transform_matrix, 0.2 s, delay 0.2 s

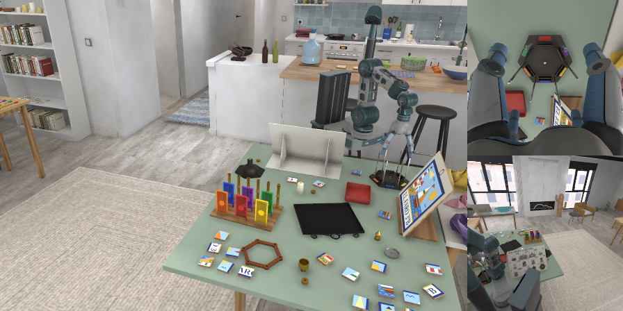R 440 -120 997, 0 0 -100, 100 -8 0, 160, tips 0 -93 158, 94 0 157, 0 93 157, -94 0 157. Base. Camera 1449 -1685 1801, -77 45 -45, 50 86 0
matrix: 0.084 0.996 0.001 0.440 0.996 -0.084 -0.005 -0.120 -0.005 0.001 -1.000 0.997; gripper: 0.160; thumb: 0.000 -0.093 0.158; index: 0.094 0.000 0.157; middle: 0.000 0.093 0.157; ring: -0.094 0.000 0.157
base: 0.000 0.000 0.000

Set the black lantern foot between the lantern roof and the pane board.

matrix: 0.076 0.997 0.006 0.440 0.997 -0.076 0.001 -0.121 0.001 0.006 -1.000 0.933; index: 0.093 0.000 0.157
